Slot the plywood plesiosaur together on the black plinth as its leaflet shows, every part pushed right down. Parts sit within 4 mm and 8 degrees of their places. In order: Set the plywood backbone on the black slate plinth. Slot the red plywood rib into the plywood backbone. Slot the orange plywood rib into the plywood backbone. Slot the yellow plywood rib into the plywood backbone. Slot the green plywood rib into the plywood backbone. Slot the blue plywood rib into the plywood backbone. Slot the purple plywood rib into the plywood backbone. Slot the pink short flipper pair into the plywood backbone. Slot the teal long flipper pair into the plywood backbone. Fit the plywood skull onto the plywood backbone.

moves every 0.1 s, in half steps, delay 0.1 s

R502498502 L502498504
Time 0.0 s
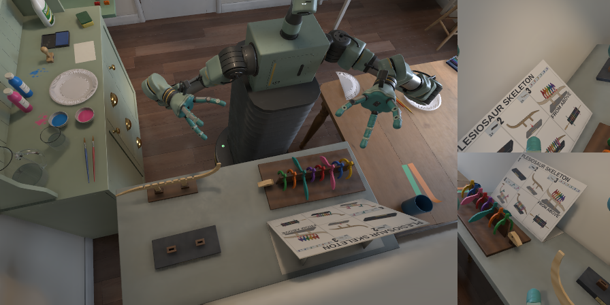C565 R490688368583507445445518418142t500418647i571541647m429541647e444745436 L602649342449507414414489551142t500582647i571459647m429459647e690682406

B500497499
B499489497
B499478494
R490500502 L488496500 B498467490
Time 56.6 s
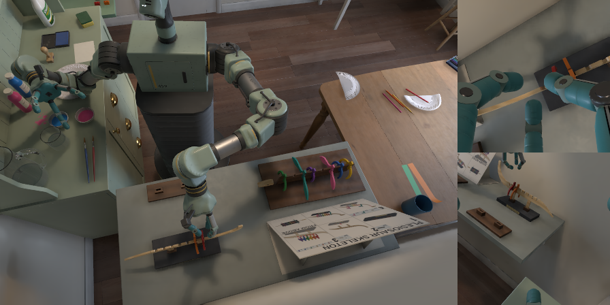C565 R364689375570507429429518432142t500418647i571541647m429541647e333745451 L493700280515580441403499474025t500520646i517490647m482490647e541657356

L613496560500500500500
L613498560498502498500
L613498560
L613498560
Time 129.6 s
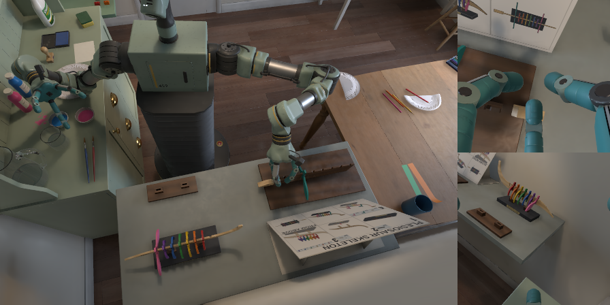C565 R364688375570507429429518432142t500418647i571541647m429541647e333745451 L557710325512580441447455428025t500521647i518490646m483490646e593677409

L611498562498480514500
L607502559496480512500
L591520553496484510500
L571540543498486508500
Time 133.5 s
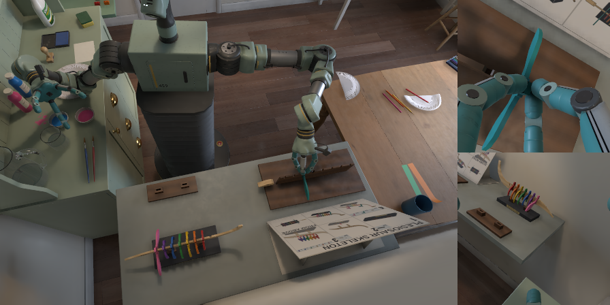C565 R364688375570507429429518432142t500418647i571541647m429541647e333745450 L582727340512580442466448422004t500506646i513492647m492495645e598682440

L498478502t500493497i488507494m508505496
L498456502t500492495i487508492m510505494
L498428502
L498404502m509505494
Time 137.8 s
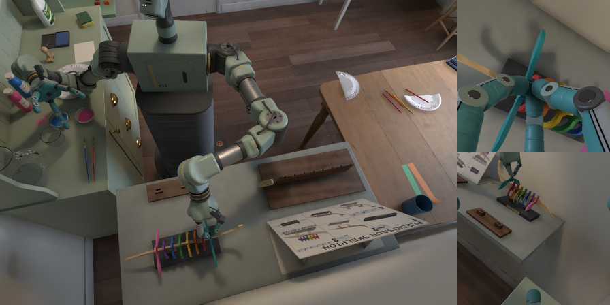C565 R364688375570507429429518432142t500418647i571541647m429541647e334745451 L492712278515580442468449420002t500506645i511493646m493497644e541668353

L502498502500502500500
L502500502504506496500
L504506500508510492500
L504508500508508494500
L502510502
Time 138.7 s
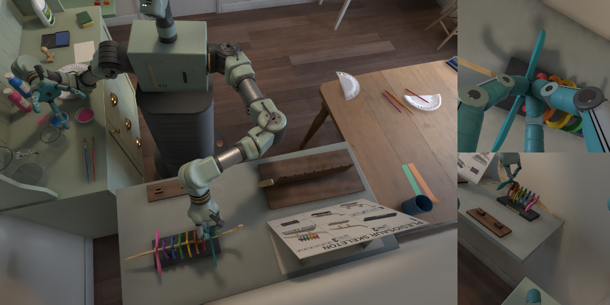C565 R364688375570507429429518432142t500418647i571541647m429541647e334745451 L492715278515582445463453420002t500506645i511493646m493497644e540670353

L502510502
L502510502
L502510502
L502510504
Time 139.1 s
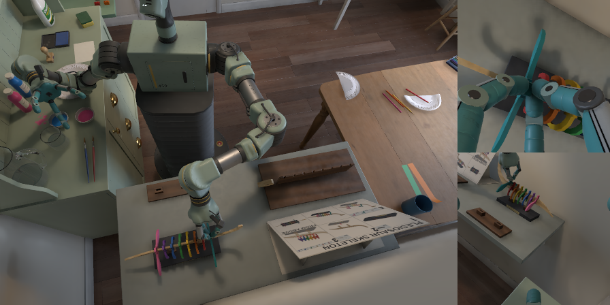C565 R364688375570507429429518432142t500418647i571541647m429541647e334745451 L492718278515582445463453420002t500506645i511493646m493497644e540671353

L502512504
L502512502
L502512502
L502506502
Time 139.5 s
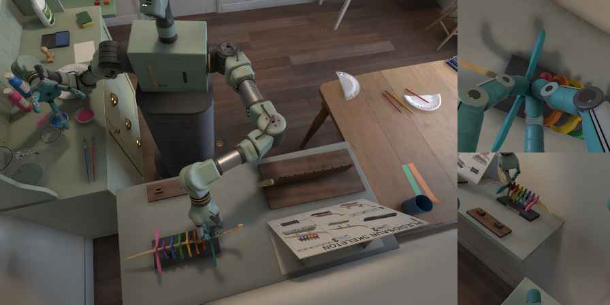C565 R364688375570507429429518432142t500418647i571541647m429541647e334745451 L492720278515582445463453420002t500506645i511493646m493497644e540672353

hold
hold
Lt500492496
L502494504t500496498i494504497m504502498
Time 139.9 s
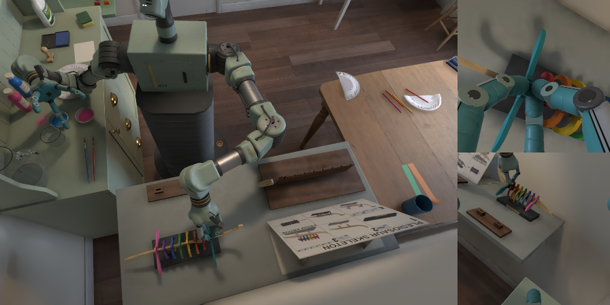C565 R364688375570507429429518432142t500418647i571541647m429541647e334745451 L492721278515582445463453420002t500506645i511493646m493497644e540673353

L502492506t500501500i501500500m499500500
Lt500502500i501499500m499499500
Lt500503500i502499500m498498500
Lt500503500i503498500m497498500
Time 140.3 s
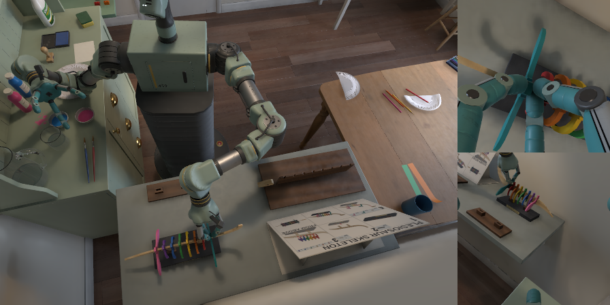C565 R364688375570507429429518432142t500418647i571541647m429541647e334745451 L492721278515582445463453420006t500508646i513492647m492497645e540673353

L502494502t500509500i507497500m492495501
L502482500t500509501i505498500
L504466502t500507501i501500500m494496502
L512448514500494500500
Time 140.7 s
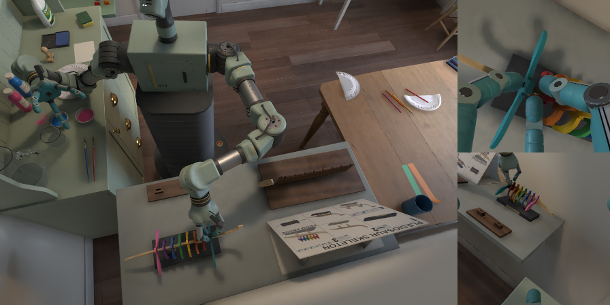C565 R364688375570507429429518432142t500418647i571541647m429541647e334745451 L492720278515582445463453420020t500517646i518489647m486493645e540672353

L524442530502488502500t500505500i502499500m496497501
L541458557502476504500t500512500i509495500m490494500
L557484577502466506500m491494500
L567504587502460506500
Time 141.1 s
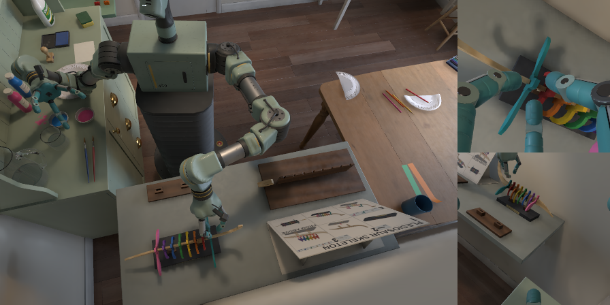C565 R364689375570507429429518432142t500418647i571541647m429541647e334745451 L496711282518583447469453417031t500524647i520488647m480489647e543666355

L571508583502458504500
L571510579504456504500e542478531
L569512573504456504500e538480529
L567512569504456504500
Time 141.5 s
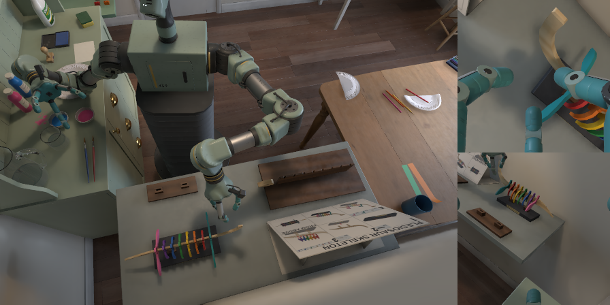C565 R364689375570507429429518432142t500418647i571541647m429541647e333745451 L510713299529584455496454411046t500531647i527485647m474485647e555662362

L565510563504456504500
L565512559504456502500
L563512553504458502500
L559510549504458504500
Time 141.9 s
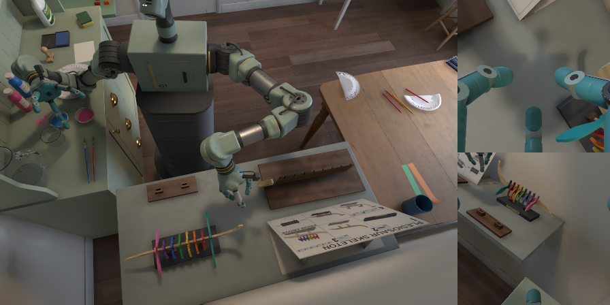C565 R364688375570507429429518432142t500418647i571541647m429541647e333745451 L521715310537586464519455413046t500531647i527485647m474485647e560661366

L555508545504458504500e524492522
L553508543502458504500e520490520
L549508541502458504500
L547506537502456504500
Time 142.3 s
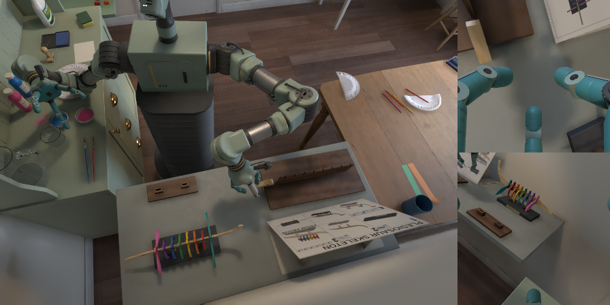C565 R364688375570507429429518432142t500418647i571541647m429541647e333745451 L532717319544587478545458421046t500531647i527485647m474485647e566660371

L546506533502456504500
L542506531502458504500
L540506529502458504500e512494514
L536504526502458504500
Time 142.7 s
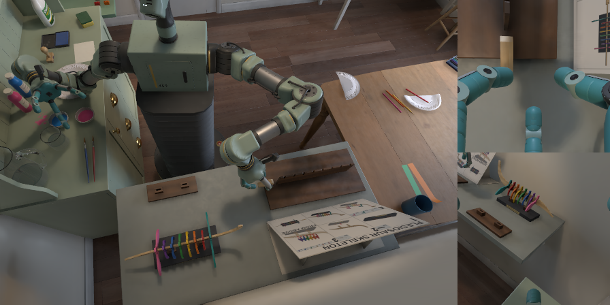C565 R364688375570507429429518432142t500418647i571541647m429541647e333745451 L540719325545589491566460436046t500531647i527485647m474485647e569661374

L534502524500458504500
L530504524500458506500
L528510520500460504500
L522526516500468504500
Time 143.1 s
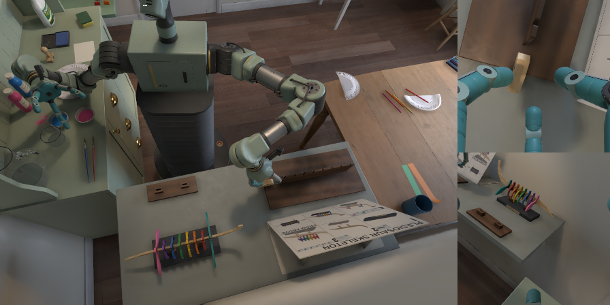C565 R364688375570507429429518432142t500418647i571541647m429541647e333745451 L546720330543590503582463456046t500531647i527485647m474485647e572661377

L516544512500478502500
L508550508
L504542504498496500500
L500524502
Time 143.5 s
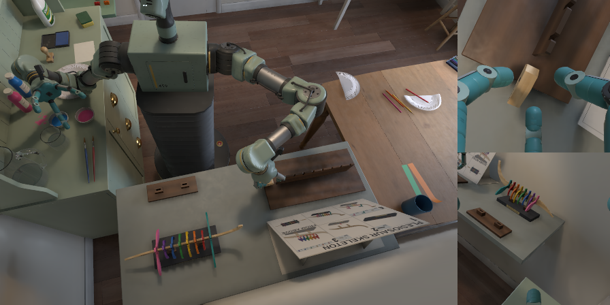C565 R364688375570507429429518432142t500418647i571541647m429541647e333745451 L548727332541591509587464467046t500531647i527485647m474485647e573666377

L500510502
hold
hold
hold
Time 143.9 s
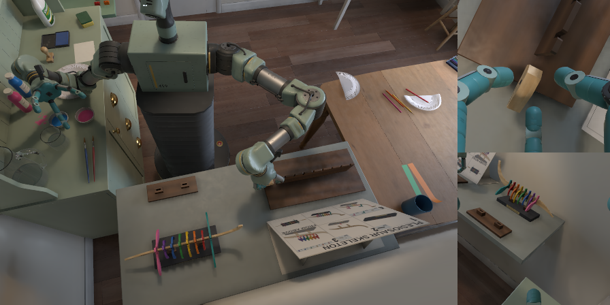C565 R364688375570507429429518432142t500418647i571541647m429541647e333745451 L548730331541591508587463467046t500531647i527485647m474485647e573668376

hold
L502512498
L504524492
L504534492
L504536494
L502534498500500500500
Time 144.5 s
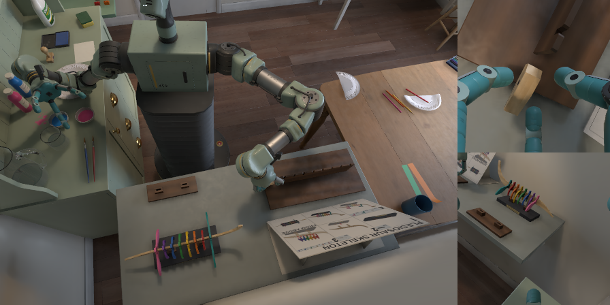C565 R364688375570507429429518432142t500418647i571541647m429541647e333745451 L549734330541591509587463467046t500531647i527485647m474485647e573671376

L502530500
L500518502
hold
hold
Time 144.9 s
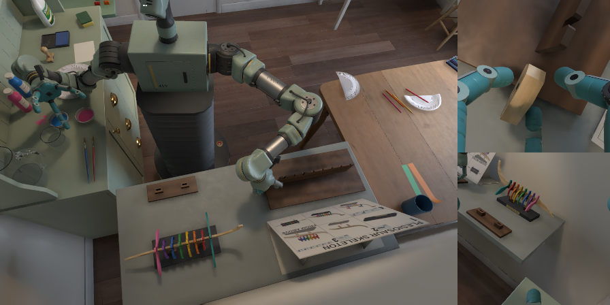C565 R364688375570507429429518432142t500418647i571541647m429541647e333745451 L549740330541591509587463467046t500531647i527485647m474485647e573675375

Lt500496500i496502500m504502500
Lt500495500i495503500m505503500
Lt500495500
Lt500495500i495503500m505503500
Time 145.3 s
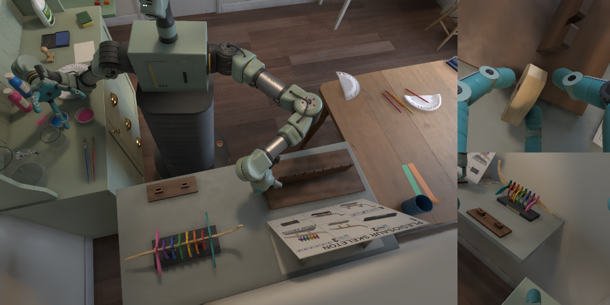C565 R364688375570507429429518432142t500418647i571541647m429541647e333745451 L549740330541591509587463467040t500528647i524486647m476486647e573675375

Lt500495500i495503500m505503500
Lt500495500i495503500m505503500
Lt500495500i498501500m505503500
Lt500495500i500500499m505503500
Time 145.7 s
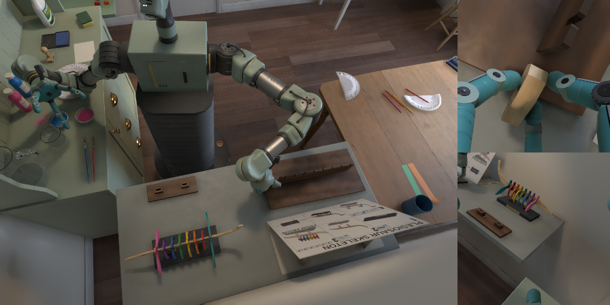C565 R364688375570507429429518432142t500418647i571541647m429541647e333745451 L549740330541591509587463467028t500522647i519489647m482489647e573675375

Lt500500499m505503500
Lm506503499
Lt500502500m506503499
Lt500497500i496502499m505502498
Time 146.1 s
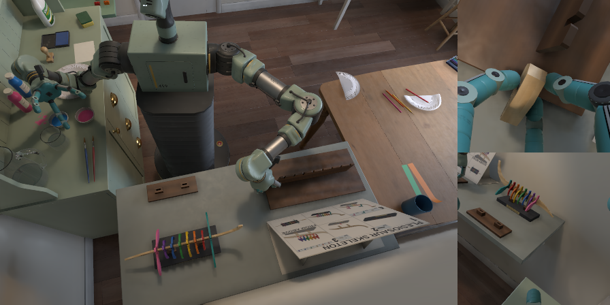C565 R364688375570507429429518432142t500418647i571541647m429541647e333745451 L549740330541591509587463467024t500520646i521488647m486493647e573675375

Lt500492498i491505496m509504495
Lt500489496i486508494m513506492
L502496502i486508493m513506492
L502480502t500493497i485509493m511503495
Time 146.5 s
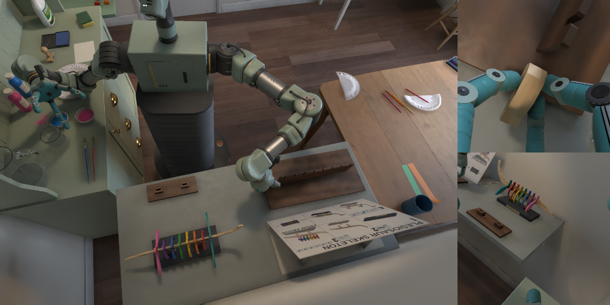C565 R364688375570507429429518432142t500418647i571541647m429541647e333745451 L549740330541591509587463467016t500515645i520489646m490498645e573675375

L500458502t500496498i486509493m507497498
L500426502t500497499i489508495m505496500
L500404502t500498499m504495500
L500386502500504500500i488509494m505495499
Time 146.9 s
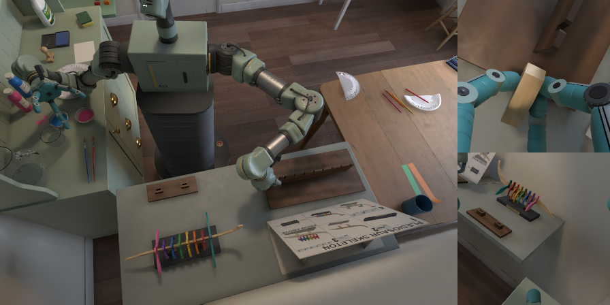C565 R364688375570507429429518432142t500418647i571541647m429541647e333745451 L549732330541591509587463467014t500513645i520488647m492500644e573668376

L498376500500508500500m505495499
L494376494500520500500e480410514
L492386490502530500500e478414516
L488404486500538500500m506494499
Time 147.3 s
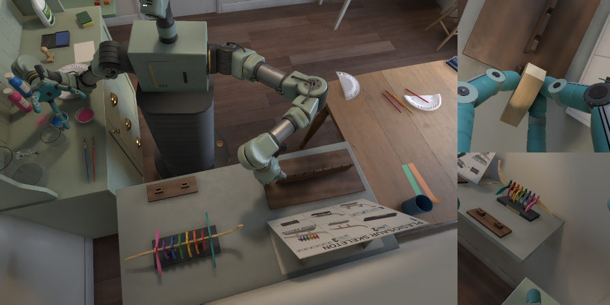C565 R364688375570507429429518432142t500418647i571541647m429541647e333745451 L548710329542591505584464461013t500513644i520488647m492500644e570652379

L488424486500542500500
L488444484500544500500
L490456484500544500500i489509494m505493499
L490464484500544500500
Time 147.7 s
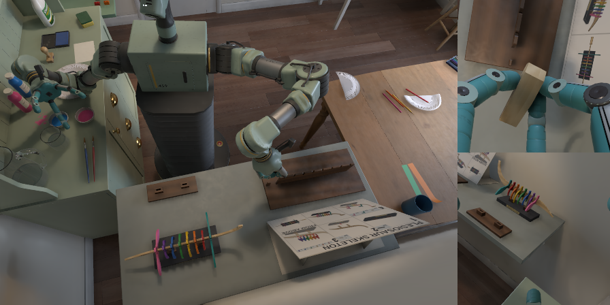C565 R364688375570507429429518432142t500418647i571541647m429541647e333745451 L546697325541591494571464440013t500513644i520488647m492499644e568645382

L488470484500544500500
L488474484500544500500i488506495m505500498
L488478486498544500500
L490482484498544500500
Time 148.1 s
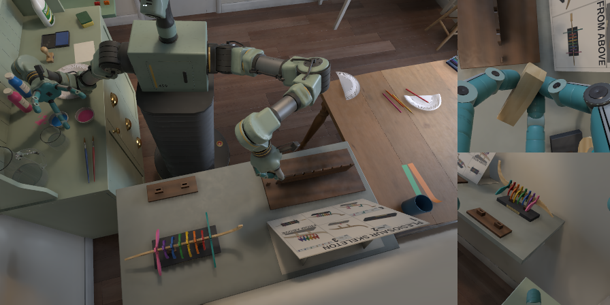C565 R364688375570507429429518432142t500418647i571541647m429541647e333745451 L544692322539591485554464424014t500513644i521489647m492499643e569643383

L490484484498544500500i489507495
L490486484500546500500
L490488484500546500500i489508495m506498498
L490490484500544500500
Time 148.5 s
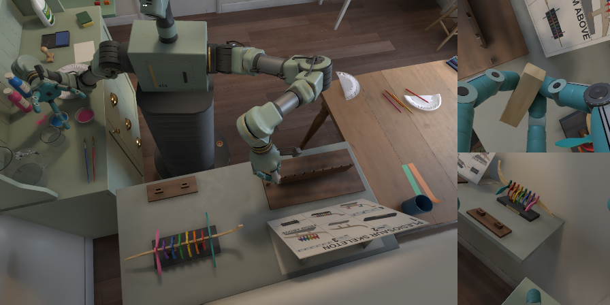C565 R364688375570507429429518432142t500418647i571541647m429541647e333745451 L541689318532591473527464411014t500513644i520488647m492500643e571644385

L488492484498544502500
L490492484498544502500
L490494484500544500500
L490496484500544500500
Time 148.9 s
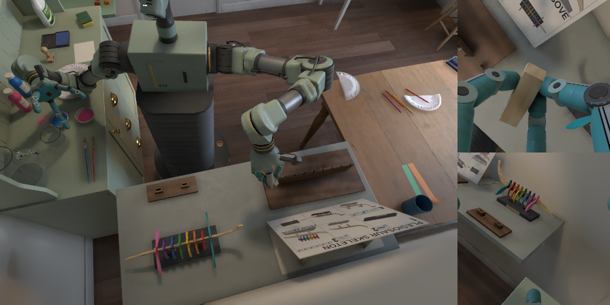C565 R364688375570507429429518432142t500418647i571541647m429541647e333745451 L539688314524591465505463407014t500513644i520488647m492500643e572645386

L490496484500544500500
L490498484498544500500
L490496484498544500500m506497499
L490498484498544502500
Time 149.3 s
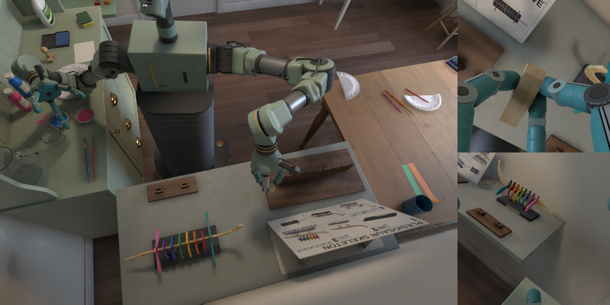C565 R364688375570507429429518432142t500418647i571541647m429541647e333745451 L537688310513591460475463410014t500513644i520488647m492500643e575648387

L490498484500544502500i489508495
L490498482500544500500
L490496482500544500500
L488498482500544500500m506497498
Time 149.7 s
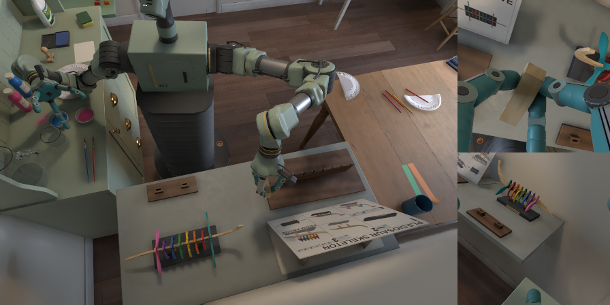C565 R364688375570507429429518432142t500418647i571541647m429541647e333745451 L534688307501591458451464421013t500513644i521489647m492500644e575650386

L488498484498544502500
L488496484498546500500i489508495
L490498484498544500500
L490496482500544500500
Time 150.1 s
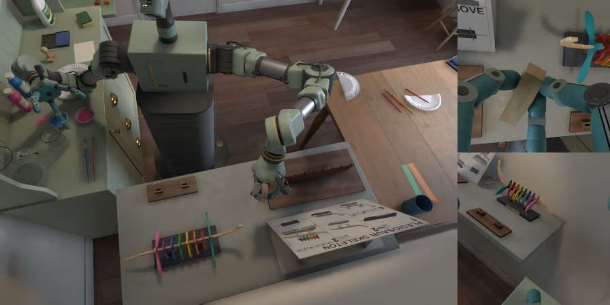C565 R364688375570507429429518432142t500418647i571541647m429541647e333745451 L532688304490591459433463435013t500513644i521489647m492500644e575652385

L490498482500544500500
L490498480500546500500
L488498480498544500500
L490496482498544500500
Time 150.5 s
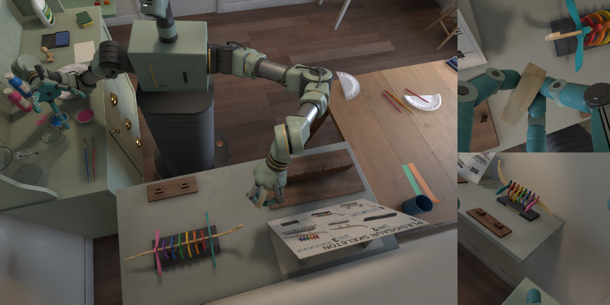C565 R364688375570507429429518432142t500418647i571541647m429541647e333745451 L529688299478591464416464460013t500513644i521489647m492500643e572653381

L488498482498544500500
L488498482500544500500
L488498482500544500500
L488496482500544500500
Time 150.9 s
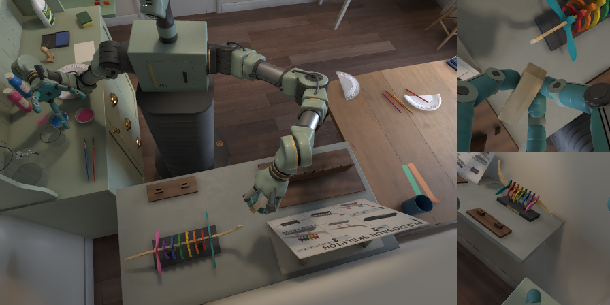C565 R364688375570507429429518432142t500418647i571541647m429541647e333745451 L527688296470591470409463481013t500513644i521489647m493500643e569653377

L488498482500544500500
L488502482500544500500
L488508482498544500500
L490520482498542500500
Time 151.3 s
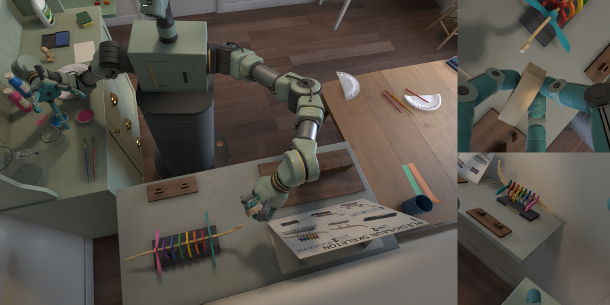C565 R364688375570507429429518432142t500418647i571541647m429541647e333745451 L525688292462591482408463510013t500513644i521489647m493500643e560653369

L492534486498536500500
L494542492500524500500
L498540498500512500500
L500526502
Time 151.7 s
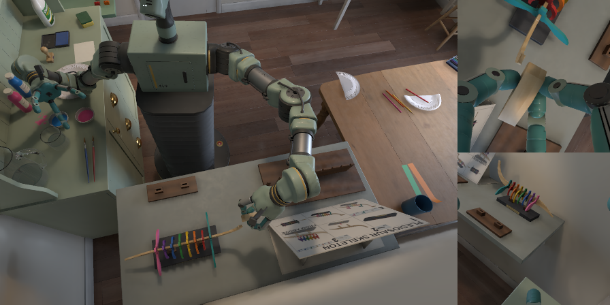C565 R364688375570507429429518432142t500418647i571541647m429541647e333745451 L523694290459591489411463528013t500513644i521489647m493500643e555655365

hold
hold
hold
hold
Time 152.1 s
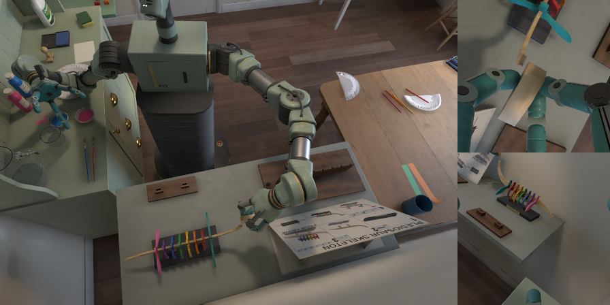C565 R364688375570507429429518432142t500418647i571541647m429541647e333745451 L523697290459591490412463530013t500513644i521489647m493500643e556657364

L500498500
L496500498498498498500
L494502496496498494500
L490502496494498494500
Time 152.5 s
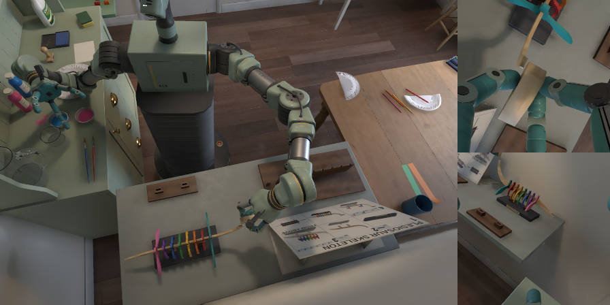C565 R364688375570507429429518432142t500418647i571541647m429541647e333745451 L522698289460591489411464529013t500513644i521489647m493500643e556657364

L490500494494498494500i488506495m505499498
L492502494494498496500
L492504494496496496500
L492506496496496496500
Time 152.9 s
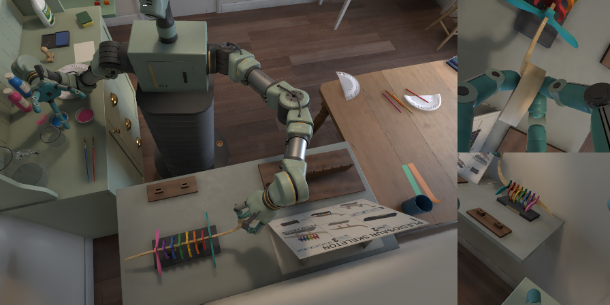C565 R364688375570507429429518432142t500418647i571541647m429541647e333745451 L521699287463592485410468529013t500513644i520488647m492500643e555657364

L494506498496498496500i489507495
L496508498
L498510500498500498500
L498510500
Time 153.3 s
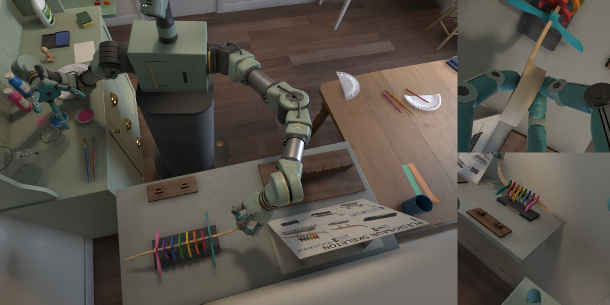C565 R364688375570507429429518432142t500418647i571541647m429541647e333745451 L519701286465592483409471529013t500513644i520488647m492500643e555658364

L500510502i489508495
L502512504m506498498
L502512504
L502512504
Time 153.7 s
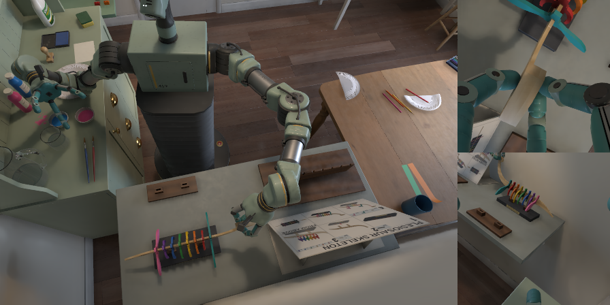C565 R364688375570507429429518432142t500418647i571541647m429541647e333745451 L519703286466592483409471529013t500513644i521489647m492500643e556659364

L502510502
L502510502
L500508502
L500504504
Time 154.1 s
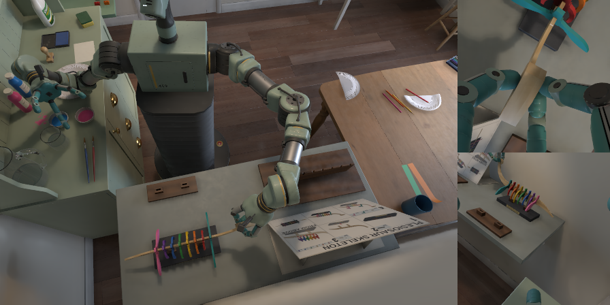C565 R364688375570507429429518432142t500418647i571541647m429541647e333745451 L519705286466592483409471529013t500513644i521489647m492500643e557661364

hold
Lt500497499i488508495
Li489507495
Lm505499498
Lt500499499i495503498m503499499
Lt500501500i500501500m499500500
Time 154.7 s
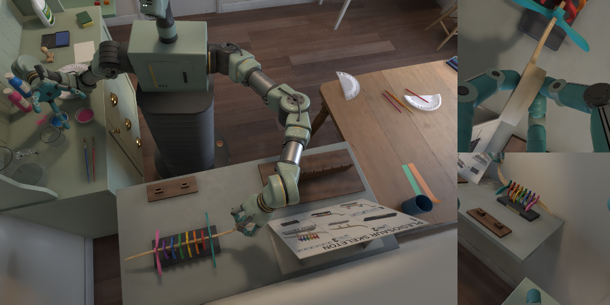C565 R364688375570507429429518432142t500418647i571541647m429541647e333745451 L519706286466592483409471529013t500513644i521489647m492500643e557661364

Lt500502500i501499500m498499500
Lt500503500i502499500m497498500
Lt500504500i503498499m497497500
Lt500510501i507496500m488491502
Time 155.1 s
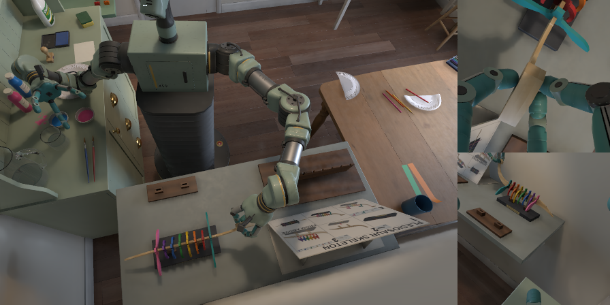C565 R364688375570507429429518432142t500418647i571541647m429541647e333745451 L519706286466592483409471529018t500515644i523488647m491499643e557661364

Lt500513502i508495500m485488503
Lt500511502i504497500m487489503
Li499500500
Lm496497501
